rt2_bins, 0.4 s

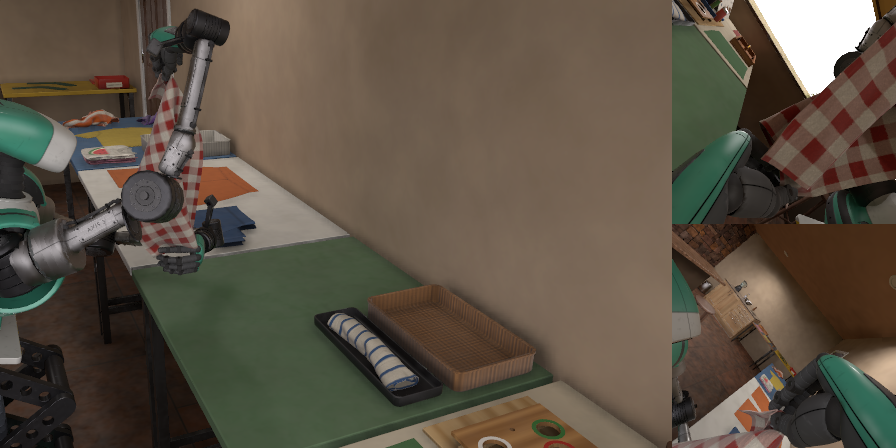R 418 -69 579, 4 59 -81, -35 77 54, 0, tips 15 39 125, 24 50 126, 4 50 125, -13 47 122, -28 49 110. L 406 -13 152, -98 -20 9, -19 98 8, 0, tips 16 -42 125, 24 -51 126, 4 -47 125, -13 -47 122, -28 -49 109. Base. Camera 68 -1526 768, 44 83 -33, 89 -46 3

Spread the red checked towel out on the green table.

0 126 88 110 116 161 86 255 128 128 128 128 128 128 128 128 128 128 128 128 128 128 128 127 172 130 148 94 153 255 128 128 128 128 128 128 128 128 128 128 128 128 128 128 128 128 128 128
